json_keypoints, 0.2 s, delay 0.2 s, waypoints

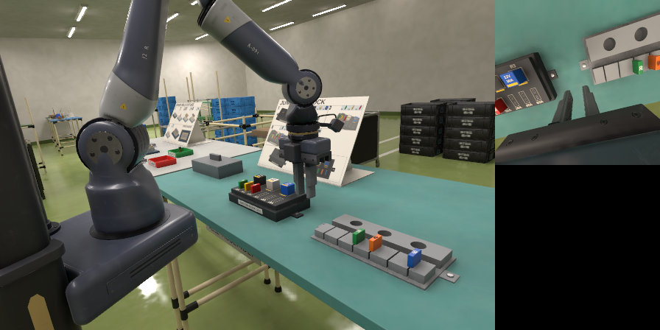R 283 -316 942, 1 0 -100, -40 -92 0, 21. Base. Camera -303 -529 1173, 83 50 -25, 50 -86 -9
{"arm": {"points": [282.3, -316.5, 1061.6, 291.4, -297.2, 941.7, 274.8, -335.2, 941.5]}, "base": [0.0, 0.0, 0.000]}

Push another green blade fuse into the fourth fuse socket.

{"arm": {"points": [242.6, -404.2, 1055.8, 250.4, -386.4, 935.6, 233.8, -424.4, 936.1]}, "base": [0.4, 0.4, 0.000]}
